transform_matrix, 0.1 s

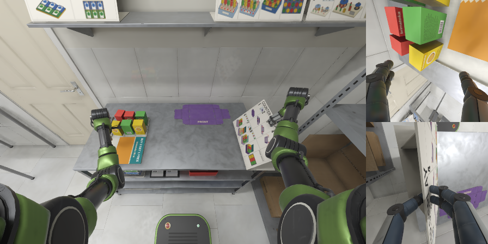R 641 -572 1080, 0 30 -96, 0 96 30, 0, tips 0 -4 143, 12 12 145, -12 11 145. L 662 496 1004, 58 27 -77, -80 0 -60, 126, tips 0 75 145, 12 -74 147, -12 -74 147. Base. Head 0 50. Camera 112 -1 1744, 63 0 -77, 0 -100 0
right matrix: -1.000 0.001 0.004 0.641 0.002 0.955 0.296 -0.572 -0.004 0.296 -0.955 1.080; gripper: 0.000; thumb: 0.000 -0.004 0.143; index: 0.012 0.012 0.145; middle: -0.012 0.011 0.145
left matrix: 0.165 -0.799 0.578 0.662 -0.963 -0.005 0.269 0.496 -0.212 -0.601 -0.770 1.004; gripper: 0.126; thumb: 0.000 0.075 0.145; index: 0.012 -0.074 0.147; middle: -0.012 -0.074 0.147
base: 0.000 0.000 0.000
head: 0.000 0.880

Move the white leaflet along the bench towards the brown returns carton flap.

right matrix: -1.000 0.001 0.003 0.641 0.002 0.956 0.294 -0.572 -0.003 0.294 -0.956 1.079; gripper: 0.044; thumb: 0.000 -0.039 0.152; index: 0.012 0.043 0.151; middle: -0.012 0.043 0.151
